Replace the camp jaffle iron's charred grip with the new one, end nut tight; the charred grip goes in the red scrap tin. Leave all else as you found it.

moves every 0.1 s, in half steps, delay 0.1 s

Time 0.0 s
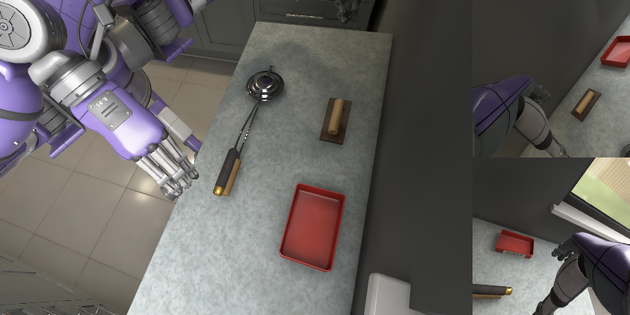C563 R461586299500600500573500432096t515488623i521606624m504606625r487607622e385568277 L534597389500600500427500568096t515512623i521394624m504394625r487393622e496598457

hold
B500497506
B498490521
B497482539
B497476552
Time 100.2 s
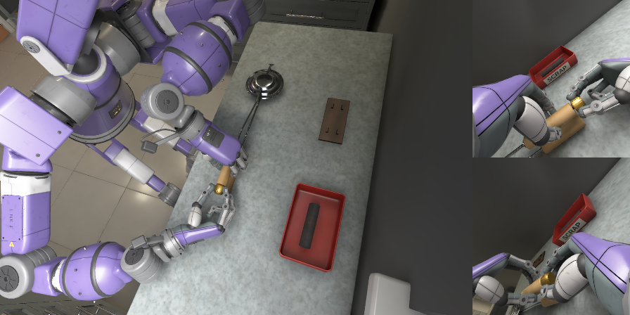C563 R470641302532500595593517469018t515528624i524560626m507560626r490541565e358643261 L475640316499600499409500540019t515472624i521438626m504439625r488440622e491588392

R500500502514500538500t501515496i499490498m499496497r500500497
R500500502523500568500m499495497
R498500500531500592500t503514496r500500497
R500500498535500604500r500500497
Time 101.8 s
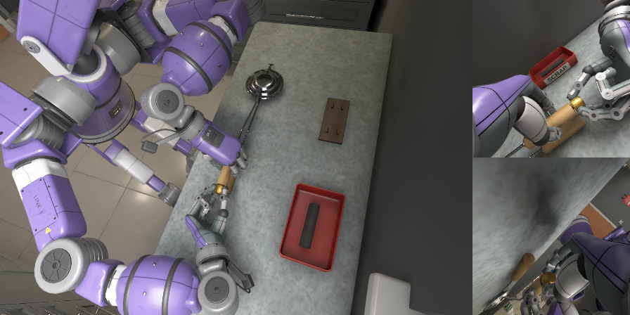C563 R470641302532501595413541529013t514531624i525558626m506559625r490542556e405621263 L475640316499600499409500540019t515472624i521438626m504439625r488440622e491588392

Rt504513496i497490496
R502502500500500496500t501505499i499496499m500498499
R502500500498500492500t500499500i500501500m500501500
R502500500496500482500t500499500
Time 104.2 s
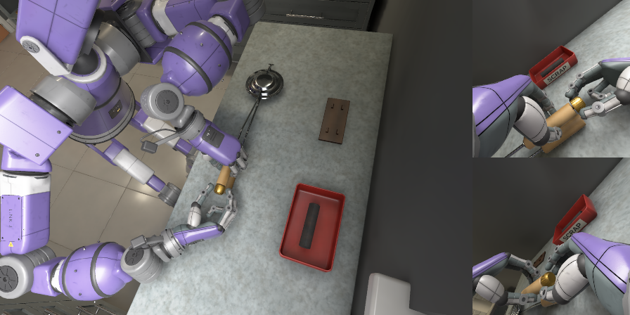C563 R470641302532500595594516468028t515525624i524568625m507569625r490540566e358643261 L475640316499600499409500540019t515472624i521438626m504439625r488440622e491588392

R500500500502500502500t500505500i500495500m500495500
Rt500505500i500495500m500495500
Rt500499500i500495500m500495500
Rt500499500i500495500m500495500
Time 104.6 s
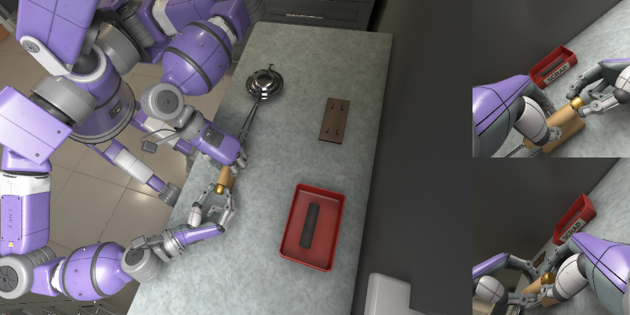C563 R470641302532500595593517469019t515529625i524563625m507564625r490540566e358643261 L475640316499600499409500540019t515472624i521438626m504439625r488440622e491588392

R500502500500500502500i500499500m500495500
R500500502502500510500t500503499i499498499m500499499
R500500502506500520500t501510498i499496499m500498499r500500499 Lt501485496i500508498r499503499
R500500502517498550500t501516496i499493498m499496498r500500497
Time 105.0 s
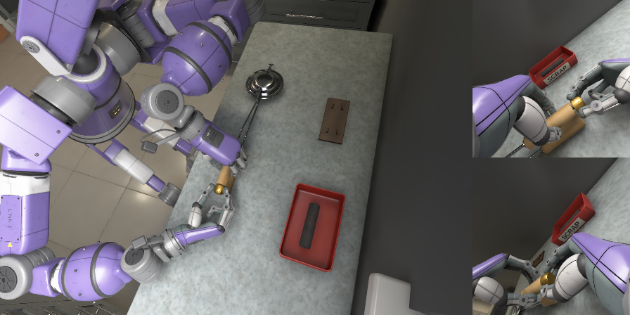C563 R470642302532500595593520469017t515528625i524561626m507559626r490540566e358641261 L475640316499600499409500540019t515472624i521438626m504439625r488440622e491588392

R500500502527498580500t502514497
R500500500533500598500i499492498m499495498r500500497
R502500498535502606500t504514496i498491497m500494497r500500497
R502500498535502608500t504516495m500493497
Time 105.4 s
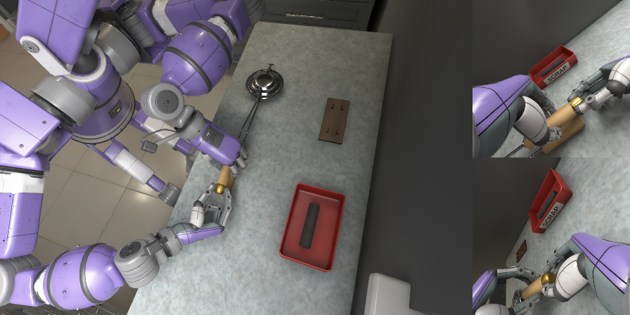C563 R470642302531499595571567478014t513530624i524560626m506559625r490540563e362628255 L475640316499600499409500540019t515472624i521438626m504439625r487440622e491588392

R502500498535500608500t504518495i498490497r500500497e580462495
R502500500535500606500r500501497
R502498500535500608500
R502500500535500608500t505518494r500501497
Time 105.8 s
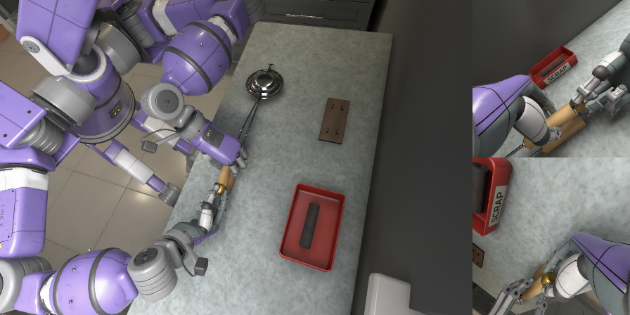C563 R470642302533499594501600500014t513530624i524559626m506558625r490540559e378620254 L475640316500600499409500540019t515472624i521438626m504439625r487440622e491588392

R502500500537500608500
R502500500539500608500
R504500500537500604500i497490496r500501499e586508539
R504502500525498572500
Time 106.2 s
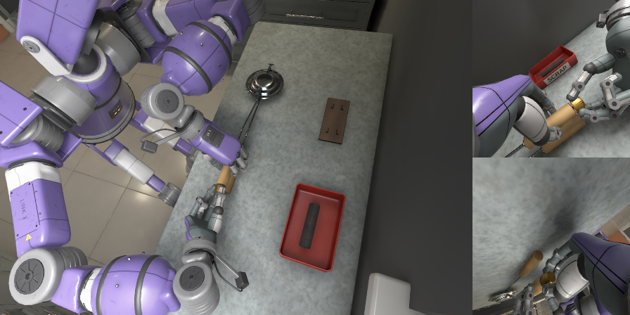C563 R470641302533501594431569524013t513531624i525559626m506559625r490541556e398620259 L475640316499600499409500540019t515472624i521438626m504439625r487440622e491588392

R502502500512500530500
hold
hold
Rt505514496i499490497m500494497r500501500
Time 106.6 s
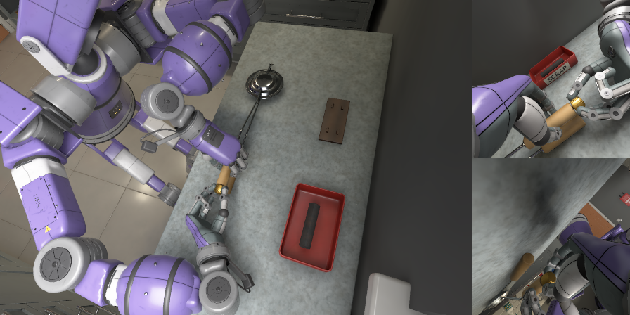C563 R470641302532501595413540529014t513531624i524560626m506559625r490542556e405620263 L475640316499600499409500541019t515472624i521438626m504439625r487440622e491588392

R502502500500500496500t502506499i499496499m500497499
R502502500500500492500t500499500i500501500m500501500r500499500
R502502500496500482500r500499500
R502502500485500452500t500498500i500502500m500502500
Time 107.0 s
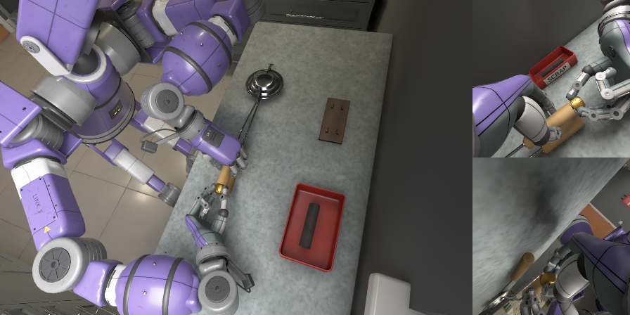C563 R470641302532501595415544528016t513529624i524562626m506560625r490542556e405620263 L475640316499600499409500541019t515472624i521438626m504439625r487440622e491588392

R502502500475502424500t500498500i500502500m500502500
R502500500471500410500t500496500i500505500m500505500
R500500500471500408500t501495500i500506500m500508500r500499505e424498473
R500500500469500406500t501497500i500505499
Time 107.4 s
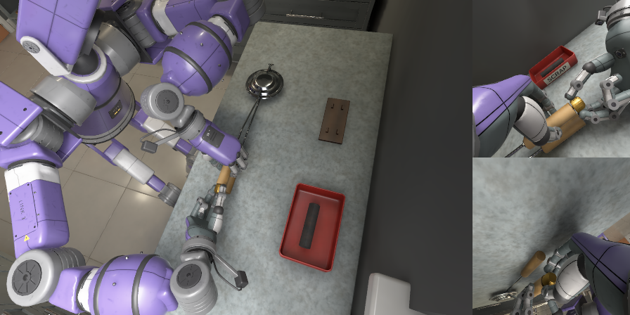C563 R471642302532500595452586516023t513526624i524565626m506564626r490542556e394619258 L475640316499600499409500540019t515472624i521438626m504439625r487440622e491588392

R500500498471500410500t501500500m500503500r500499505
R500500500469500408500t501501500r500499506
R500500500471500410500e420516493
R498498500471500408500
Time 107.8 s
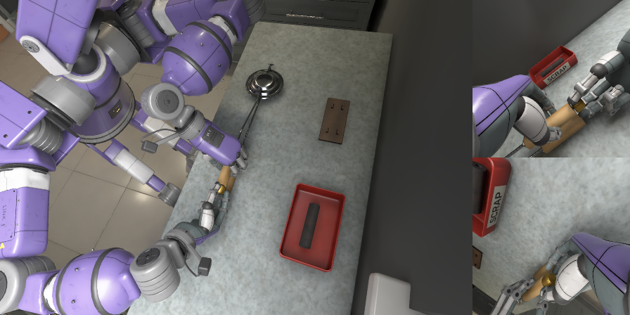C563 R471642302532500595517598494029t514525624i524569625m506569626r490540563e377622254 L475640316499600499409500540019t515472624i521438626m504439625r487440622e491588392

R498500500471502408500
R500500500471502408500r500500501
R500500500469500408500 Lt500486496m500504499r501504498
R500500500471500410500
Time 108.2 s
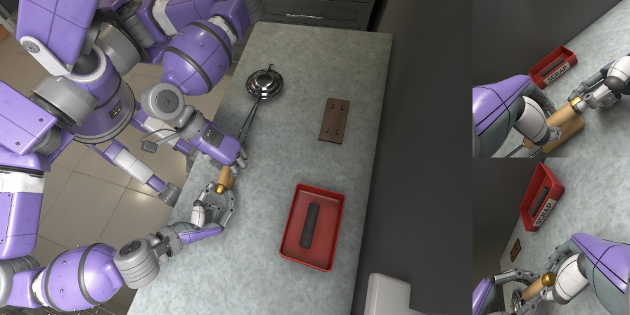C563 R470641302531500595574563476029t515525624i524569625m506569626r490540566e363627255 L475640316499600499409500540019t515472624i521438626m504439625r487440622e491588392

R500502500473500414500
R500504498483502446500
Lr501503499
hold
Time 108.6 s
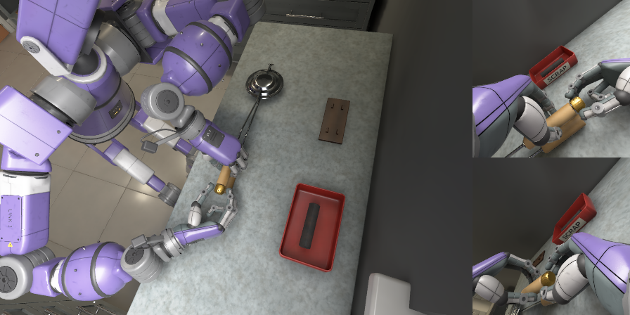C563 R470642302532500595594516468029t515525624i524569625m506569626r490540566e358642261 L475640316499600499409500540019t515472624i521438626m504439626r487440621e491588392

hold
Rt500503500i500498500m500497500
R500500500t500505500i500496500m500494500
Ri500496500
R500500500502500502500t500505500i500496500m500494500
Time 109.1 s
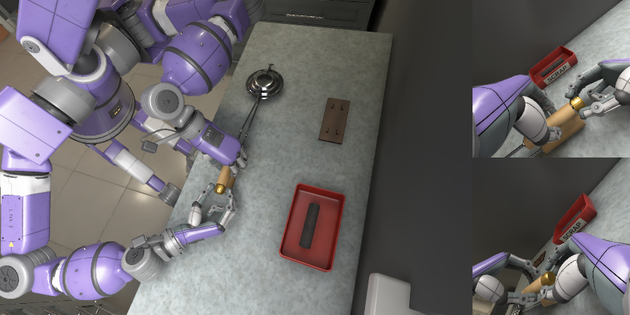C563 R470642302532500595594516469024t515527624i524567625m506566626r490540566e358643261 L475640316499600499409500540019t515472624i521438626m504439626r488440621e491588392

Rt500499500i500496500m500494500
R500500500500500502500t500499500i500496500m500494500
R500500498502500508500i500496500m500494499
R500500500506500520500i500495500m500500499
